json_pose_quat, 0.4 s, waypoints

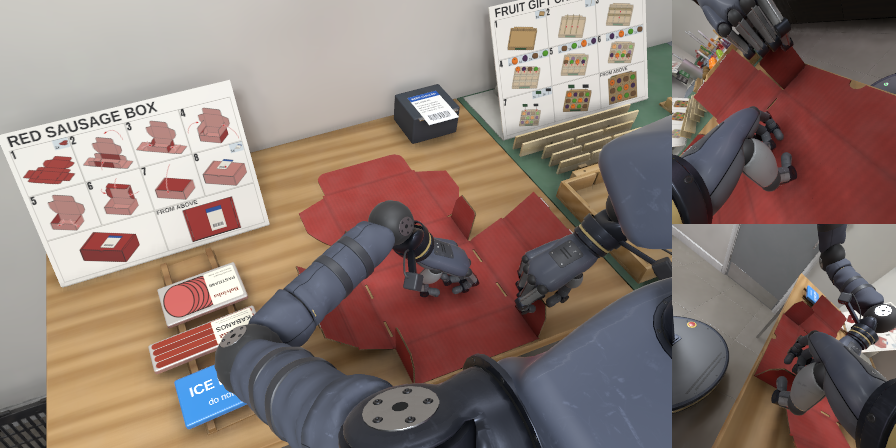R 314 -141 61, 0 11 -99, 0 99 11, 11, tips 17 28 106, 17 66 108, 7 43 74, -10 40 66, -21 39 60. L 433 -38 -2, 0 0 -100, 25 97 0, 11, tips 18 -28 106, 18 -66 107, 7 -43 74, -10 -40 66, -21 -39 60. Base. Camera -54 317 832, 65 -20 -74, -34 -94 -4
{"right": {"position": [0.314, -0.141, 0.061], "rotation": [0.000, 0.001, -0.999, -0.053], "gripper": 0.011, "thumb": [0.017, 0.028, 0.106], "index": [0.017, 0.066, 0.108], "middle": [0.007, 0.043, 0.074], "ring": [-0.010, 0.040, 0.066], "little": [-0.021, 0.039, 0.060]}, "left": {"position": [0.433, -0.038, -0.002], "rotation": [0.001, 0.128, 0.992, -0.002], "gripper": 0.011, "thumb": [0.018, -0.028, 0.106], "index": [0.018, -0.066, 0.107], "middle": [0.007, -0.043, 0.074], "ring": [-0.010, -0.040, 0.066], "little": [-0.021, -0.039, 0.060]}, "base": [0.000, 0.000, 0.000]}

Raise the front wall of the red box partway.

{"right": {"position": [0.314, -0.142, 0.057], "gripper": 0.007, "thumb": [0.017, 0.032, 0.106], "index": [0.017, 0.061, 0.107]}, "left": {"position": [0.432, -0.037, -0.008], "rotation": [0.000, 0.128, 0.992, 0.000], "gripper": 0.012, "thumb": [0.018, -0.028, 0.107], "index": [0.017, -0.066, 0.108], "ring": [-0.010, -0.041, 0.066]}}
